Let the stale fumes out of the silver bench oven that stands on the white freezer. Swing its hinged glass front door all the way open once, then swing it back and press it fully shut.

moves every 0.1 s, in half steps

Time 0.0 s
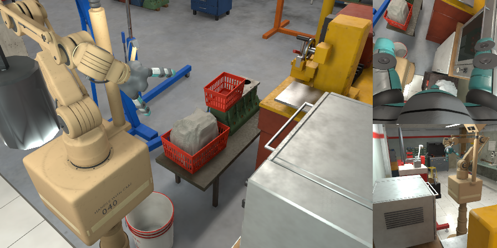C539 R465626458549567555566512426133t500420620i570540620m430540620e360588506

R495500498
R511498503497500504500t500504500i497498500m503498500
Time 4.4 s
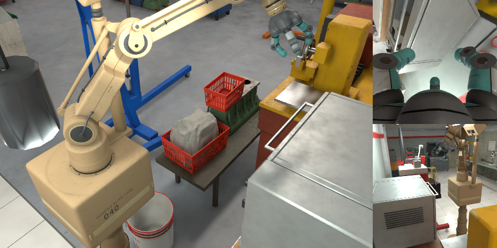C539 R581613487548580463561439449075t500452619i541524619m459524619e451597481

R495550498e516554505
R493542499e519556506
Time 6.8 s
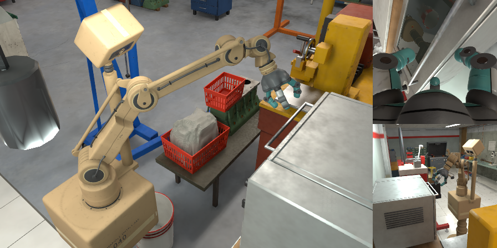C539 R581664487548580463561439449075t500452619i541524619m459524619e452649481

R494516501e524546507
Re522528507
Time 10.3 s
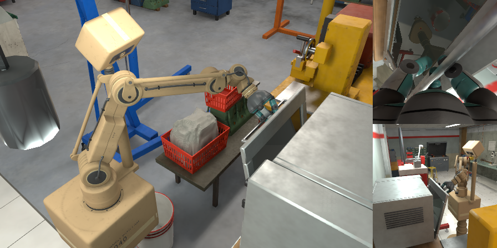C539 R572688494563551441540414467014t500483620i515508623m484509623e437643484

R426544560472508472500i498499499m501500500
R426552560472506472500
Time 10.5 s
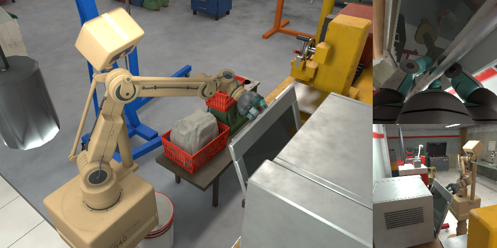C539 R565692500566538435530408475013t500483620i514508622m484509623e434643487

R425560558473506471500m502499499
R428568556473506471500
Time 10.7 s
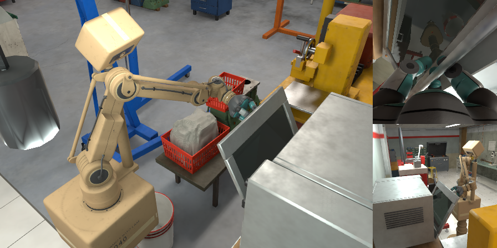C539 R557698506568525431519403484012t500483620i513508622m485509623e434644490

R433578556476506472500i500500499m501499499
R436584554477506474500
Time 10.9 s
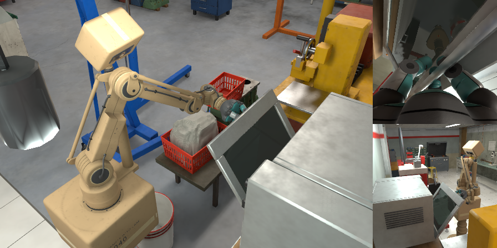C539 R550706512569511428509401493011t500483620i512507621m486508622e437647496

R440590548477506474500
R442596544480504475500i501501501
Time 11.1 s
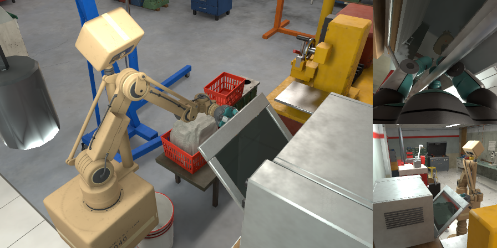C539 R544715517568498427499400501010t500483620i512507620m487508622e442653504

R451600540482502478500
R457604534482502480500
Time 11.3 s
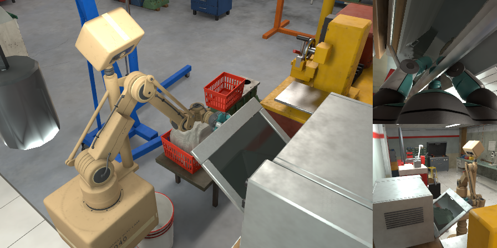C539 R539725521567487427490401508010t500483620i512507621m486508622e447662512

R463608529484502479500i502501501
R468612526485502481500
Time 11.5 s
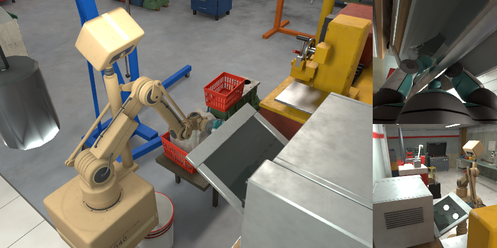C539 R535736525566478428483403514010t500483620i512507621m486508622e452673519

R475614518487500484500i503502501
R482612512488498486500i504502501
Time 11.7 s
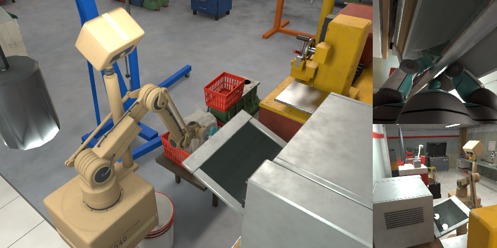C539 R532748527564470429477405519010t500483620i512507621m486508622e456685525

R488602507489498488500
R493588504491498491500i502501500
